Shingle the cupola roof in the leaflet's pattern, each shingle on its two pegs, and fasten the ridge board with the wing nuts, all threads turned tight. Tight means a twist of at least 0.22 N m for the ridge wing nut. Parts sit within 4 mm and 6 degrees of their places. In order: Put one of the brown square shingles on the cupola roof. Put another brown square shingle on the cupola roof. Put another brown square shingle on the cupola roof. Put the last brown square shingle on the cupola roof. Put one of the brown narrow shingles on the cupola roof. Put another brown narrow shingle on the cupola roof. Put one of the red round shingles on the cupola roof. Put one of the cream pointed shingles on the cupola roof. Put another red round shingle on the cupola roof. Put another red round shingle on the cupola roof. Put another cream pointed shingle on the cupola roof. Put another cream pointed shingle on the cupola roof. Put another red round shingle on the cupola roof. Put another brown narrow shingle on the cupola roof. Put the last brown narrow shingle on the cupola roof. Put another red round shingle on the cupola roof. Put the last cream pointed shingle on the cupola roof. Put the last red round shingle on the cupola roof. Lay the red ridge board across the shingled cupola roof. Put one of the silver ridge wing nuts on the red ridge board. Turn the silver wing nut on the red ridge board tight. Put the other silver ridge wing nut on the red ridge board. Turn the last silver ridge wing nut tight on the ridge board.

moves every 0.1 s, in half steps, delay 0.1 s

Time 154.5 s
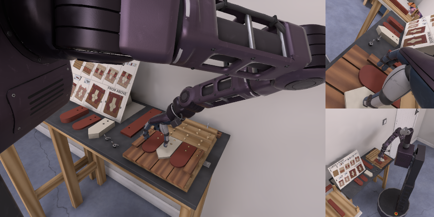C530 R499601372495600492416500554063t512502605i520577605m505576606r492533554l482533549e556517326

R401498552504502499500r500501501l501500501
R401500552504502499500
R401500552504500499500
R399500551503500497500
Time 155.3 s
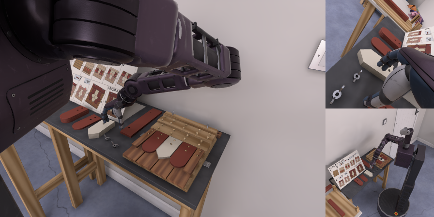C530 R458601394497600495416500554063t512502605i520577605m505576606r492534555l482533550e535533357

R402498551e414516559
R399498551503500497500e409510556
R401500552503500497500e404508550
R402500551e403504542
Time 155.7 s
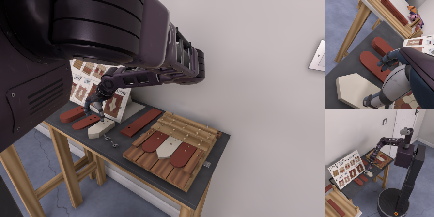C530 R438601404499600498416500553063t512502605i520577605m505576606r492534555l482533550e517537370

R402498551504500499500
R404502550
R405508551
R419514543e400518504
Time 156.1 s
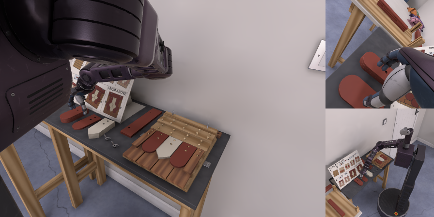C530 R417602415500600499415500553063t512502605i520577605m505576606r492534555l482533550e495537378

R441516532e423528491
R468516518e453524487
R488510507
hold
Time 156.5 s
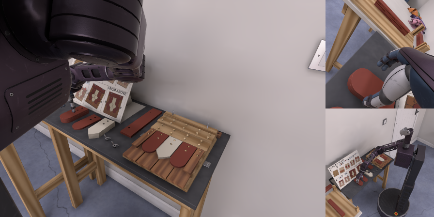C530 R404605422500600499415500553063t512502605i520577605m505576606r492534555l482533550e479541377

hold
hold
R502500499502500499500
R499502498i500499500
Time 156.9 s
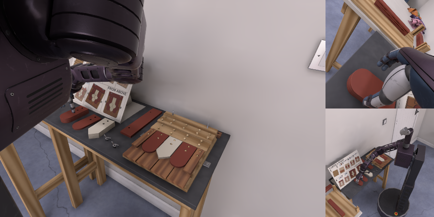C530 R404605423500600500416500553063t512502605i520577605m505576606r492534555l482533550e478542377

R500514500t501501500e495516491
R500526497500502500500e490528485
R502528499
R499522498
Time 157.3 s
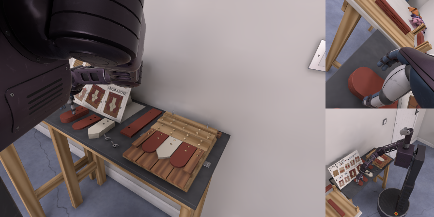C530 R404608423500600500416500554062t513502605i520576605m505576606r492534555l482533550e477545375

R499516498
R499512498
R499508498
R499504498
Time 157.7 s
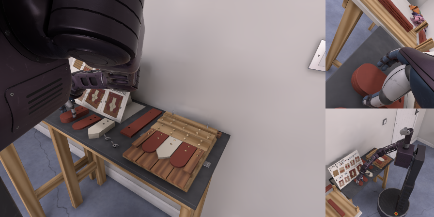C530 R404612423500600500416500554061t513503605i520576605m505576606r492534555l482533550e475547374

R500502500
hold
hold
hold
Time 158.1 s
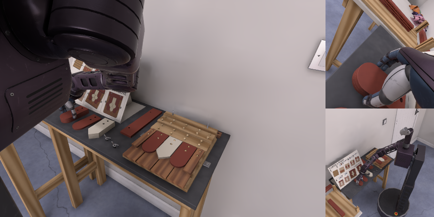C530 R404612423500600500416500554061t513503605i520576605m505576606r492534555l482533550e475547374

hold
hold
R502500496
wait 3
Rt500505500i500494500m500495500
hold
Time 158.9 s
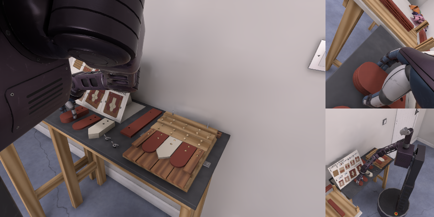C530 R405613422500600500416500554061t513503605i520576605m505576606r492534555l482533550e476547374

Ri500494500m500495500
Rt499500500i500499500m500495500
Rt500502500i500498500m500499499
Rt500508500i500496500m500498499r500500499l500500499
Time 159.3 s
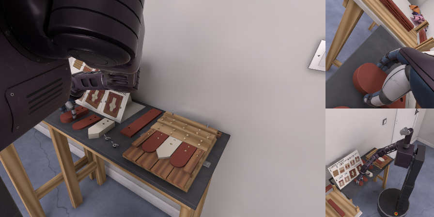C530 R405613422500600500416500554053t513505605i520571605m505571606r492534555l482533550e476547374

Rt501514499i500494500m500496499r500500497l500500498
hold
Rt501513499i499493500m500493499l501500498
Ri499492500r500500498l501500498
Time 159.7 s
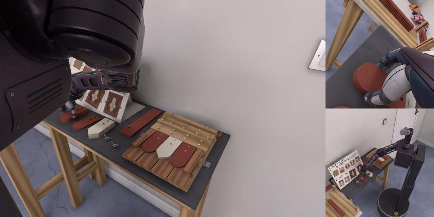C530 R405613422500600500416500554051t513508604i520571605m505571605r492534553l482533548e476547374

Rr500500498
Rr500500498l500500498
R499498498
R499488498r500500498l500500498
R502474499
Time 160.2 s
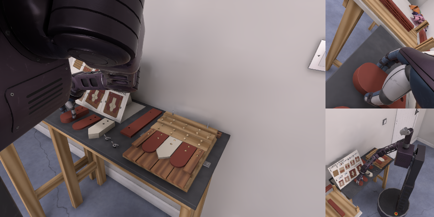C530 R405613422500600500416500554051t513507604i520570605m506571605r492533550l482533546e476547374

R513454494
R531438488
R561438476r500501499l500501499
R584448468
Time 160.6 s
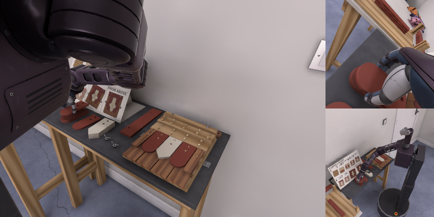C530 R408604421500600500416500554051t513507604i520570605m506571605r492533549l482533545e483544376

R599468463
R605486461e609488473
R604496460r500501499l500501499e604486467
R604500460497500500500
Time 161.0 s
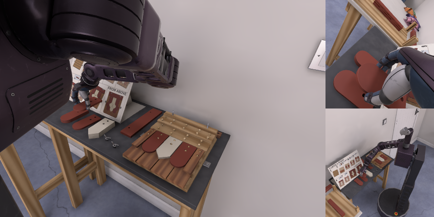C530 R427597415500600501416499554051t513507604i520570605m506571605r492534548l482534544e505542372

R604502460
R604502460496498501500
R605500461r499501500
R602500461
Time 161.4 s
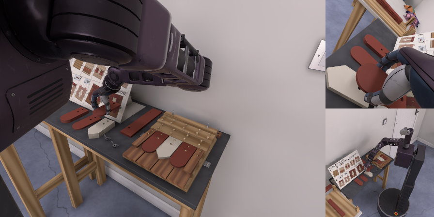C530 R449597407499600500416500554051t513507604i520570605m506571605r492535547l482535543e526539363

R604500460
R604500460
R602502461
R601504462
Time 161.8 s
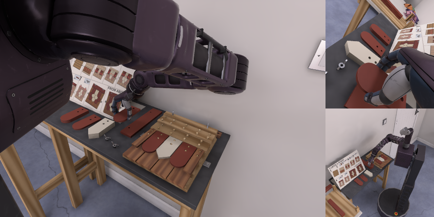C530 R471596399499600499416500554051t513507604i520570605m506571605r491536547l482535543e541533349

R599516463497500500500
R593526466e533474442
R572530475
R547524482
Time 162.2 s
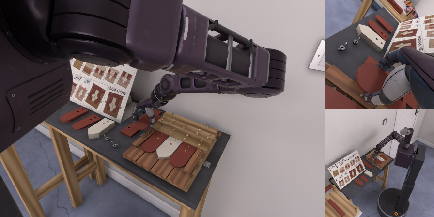C530 R492600391499600498416500554051t513507604i520570605m506571605r491536547l482535543e551527335

R521514491
hold
hold
hold
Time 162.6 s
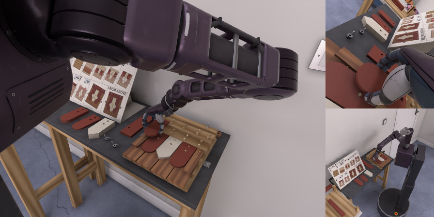C530 R499603389499600498416500554051t513507604i520570605m506571605r491536547l482535543e552527331

hold
hold
hold
R496498501
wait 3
R497504500498504501500
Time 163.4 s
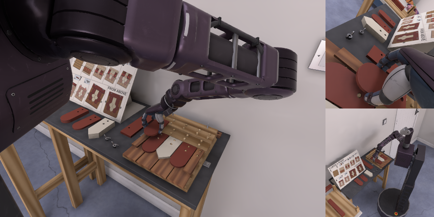C530 R498603389499600498416500554051t513507604i520570605m506571605r491536547l482535543e552527332

R497510500498506501500
R497514500
R497514500
R497512500
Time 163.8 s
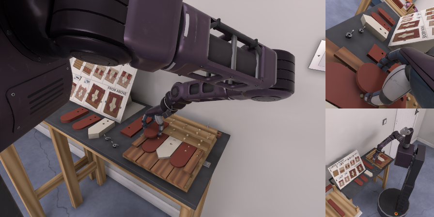C530 R498605389498600497417500556051t513507604i520570605m506571605r491536547l482535543e552528332

R499508498
R499506498
R497504500
Rt501513499m499494500
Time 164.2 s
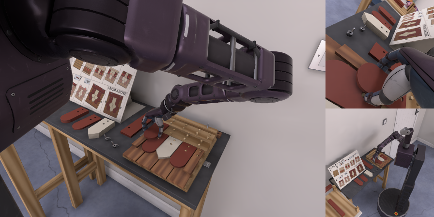C530 R498607389498600497417500556051t513507604i520570605m506571605r491536547l482535543e551529332

hold
hold
Rt501506500i500496500m500497500
Rt500499500i500499500m501500500
Rt500498500i500502500m501502500
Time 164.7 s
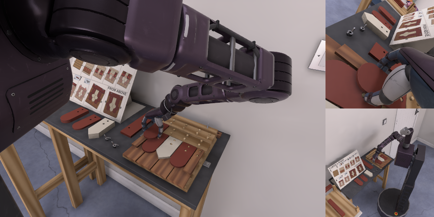C530 R498607389498600497417500556052t513506605i520571606m505571606r491536547l482535543e551529332

Rt500496500i500504500m500504499
Rt500496500i500506500m500506499r500500501l500500501
Rm500504500r500499504l500499503
Rr500499503
Rr500499505l501499504
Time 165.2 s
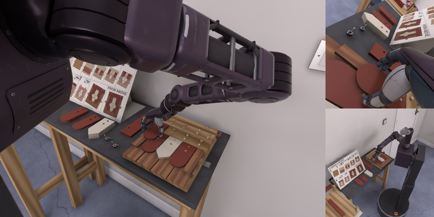C530 R498607389498600497417500556062t513502605i520576606m505576605r491535549l482535544e551529332

Rr500499504l500500503
Rr500499504
R499494498t500501500r500500502l500500501
R499482498
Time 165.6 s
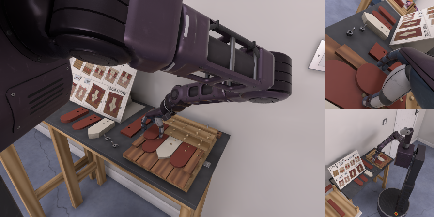C530 R498607389498600497417500556063t513501604i520577606m506577605r491534554l481534548e551529332

R488474502r500500501l501500501
R470472504
R442480508500498500500l500500501
R412490512l500499501
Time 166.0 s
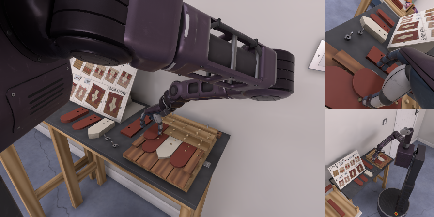C530 R496603389498600497417500556062t513502604i520577606m506577606r491534555l482534549e551528333

R390498517502496499500
R380500517503494500500e453536566
R380498517503492500500
R383498518503494497500
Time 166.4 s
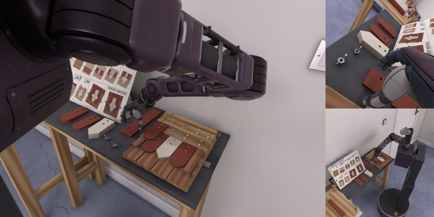C530 R475602393499600498415500553062t513502604i520577606m506577606r491534556l482533550e544534344

R385502516503494497500
R383506515
R402512513503496500500
R428518510
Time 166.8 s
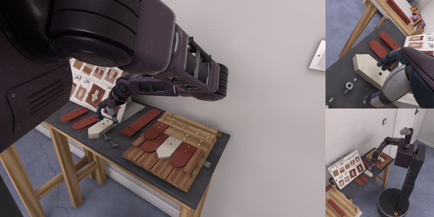C530 R451602396500600499413500550062t513502604i520577606m506577606r491534556l482533550e529542357

R457516504
R483508501500500500500
R494500499
hold
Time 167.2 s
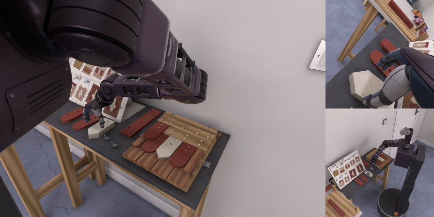C530 R441605398500600500413500549062t513502604i520577606m506577606r491534556l482533550e521547361

hold
R499514498t500501500
R500528497t499500500i500499500m500499500
R497532497500498500500
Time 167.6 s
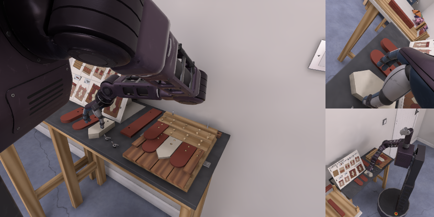C530 R441607398500600500413500549062t513502604i520577606m506577606r491534556l482533550e521547360

R497524497
R497516500
R497512500
R497508500
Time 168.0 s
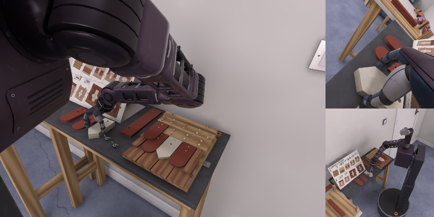C530 R441611398500600500412500548062t512502604i520576605m506576606r491534556l482533550e520549359

R499506498
hold
hold
hold
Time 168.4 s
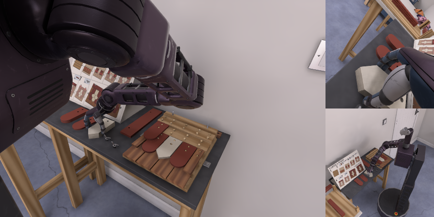C530 R441613397500600500412500548062t512502604i520576605m506576606r491534556l482533550e519550359

Rt500505500i500496500m500495500
hold
Rt500505500i500496500m500495500
Rt500505500i500496500m500495500
Rt501500500i500496500m500500499
Ri500501500m500499500
Rt500506500i500499500m500497499r500500499
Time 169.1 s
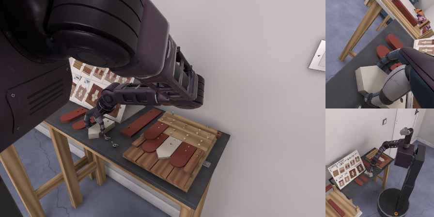C530 R441613397500600500412500548053t512506604i520571605m505571606r491534556l482533550e519550359

Rt500512500i500497500m500495500r500500498l501500498
Rt500514499i499494500m500494499r500500497
Rm500493499
Ri499493500r500500498l501500498
Rm500492499r500500498
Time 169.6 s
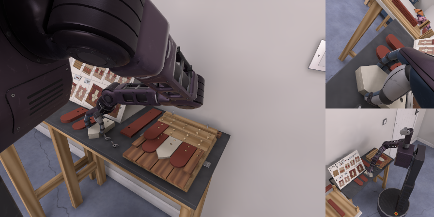C530 R441613397500600500412500548051t513508604i520571606m506571605r492533552l483533547e519550359

Rr500500498l500500498
hold
R497494500r500500498l500500498
R497484500
R503468497
R516450495t500513499r500501498l500501498
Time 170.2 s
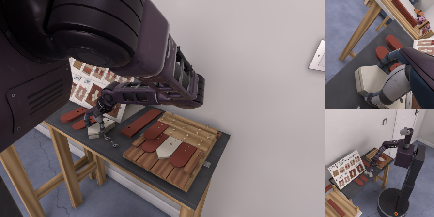C530 R441611397500600500412500548051t513507604i520570606m506570605r492533550l482533545e520549359

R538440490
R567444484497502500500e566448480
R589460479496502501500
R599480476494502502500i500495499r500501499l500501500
